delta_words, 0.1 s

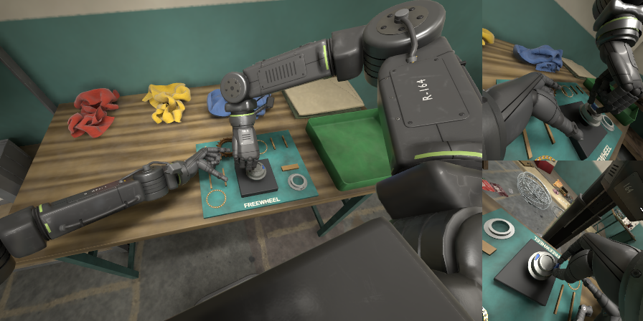R 25 465 319, 0 100 0, 17 0 -99, 4, tips 13 26 105, 13 50 106, 5 37 61, -8 34 54, -18 33 49. L -42 483 333, 94 35 -4, -4 0 -100, 61, tips 13 11 103, 13 -89 104, 5 -37 63, -8 -33 56, -18 -33 50. Base. Head -23 54. Camera 562, 0 81 58, 100 0 0

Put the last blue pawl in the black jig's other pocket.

R left 1 down 3 near 1 ccw 2 close 3t500502499i500498499m500500500r500500500l500500500 L right 0 open 1t500500500i500500500m500500500r500500500l500500500 B500500500
